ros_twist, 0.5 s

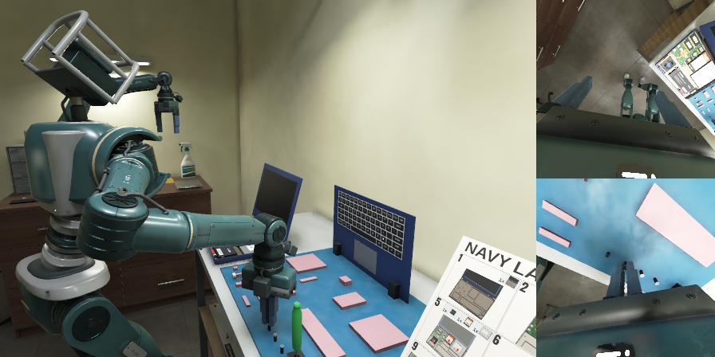R 150 -549 36, 0 -1 -100, 24 -97 1, 6. L 472 250 406, 0 0 -100, 0 -100 0, 110. Base. Camera -335 -930 490, 77 60 -21, 62 -79 -1

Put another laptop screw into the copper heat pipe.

right_twist: {linear: {x: 0.066, y: 0.078, z: 0.041}, angular: {x: 0.00, y: 0.00, z: 0.14}}
right_gripper: {position: 0.004}
left_twist: {linear: {x: 0.000, y: 0.000, z: 0.000}, angular: {x: 0.00, y: 0.00, z: 0.00}}
left_gripper: {position: 0.110}
cmd_vel: {linear: {x: 0.000, y: 0.000}, angular: {z: 0.000}}
